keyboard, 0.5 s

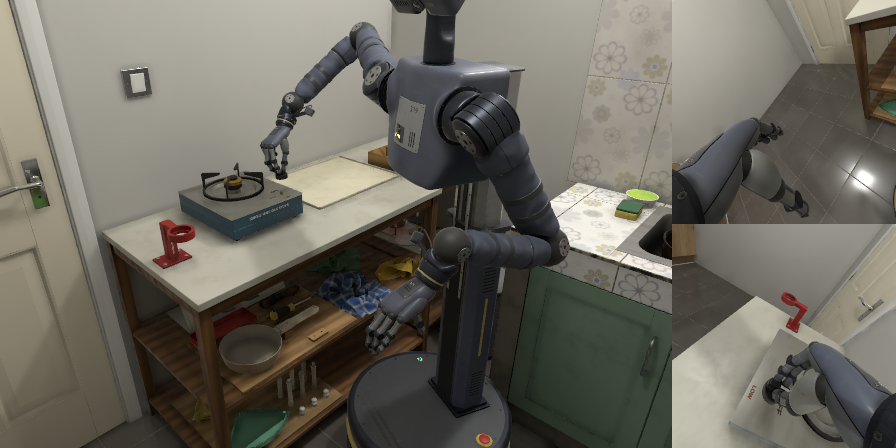R -192 554 1540, 10 98 -15, -72 -3 -70, 7, tips 15 34 125, 23 56 125, 6 55 126, -10 43 56, -22 41 51. L 112 662 824, 0 100 0, 93 0 36, 96, tips 15 12 123, 21 -106 124, 4 -106 125, -13 -107 122, -28 -104 102. Base. Camera 729, -1 44 90, 100 2 0

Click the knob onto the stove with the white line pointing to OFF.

R> a2 f15 s1 j2 x7
